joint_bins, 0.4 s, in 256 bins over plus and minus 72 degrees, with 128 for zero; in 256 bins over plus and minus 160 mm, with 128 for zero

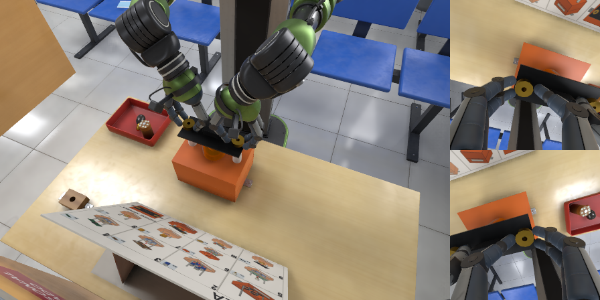R joints -18 5 94 32 -76 125, 499 -30 188, -1 -1 -100, -32 -95 2, 27, tips 0 -23 145, 12 20 146, -12 22 146. L joints -8 9 90 38 -90 104, 519 95 190, -1 1 -100, 7 -100 -1, 29, tips 0 24 145, 12 -23 147, -12 -22 146. Torso joints 805. Base. Camera 888 181 693, -54 -17 -82, -28 96 -2

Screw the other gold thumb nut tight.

128 143 109 130 83 64 64 128 127 128 128 131 128 128 129 128 118 119 139 84 163 213 65 128 129 128 128 127 128 128 126 128 128 128 128 128
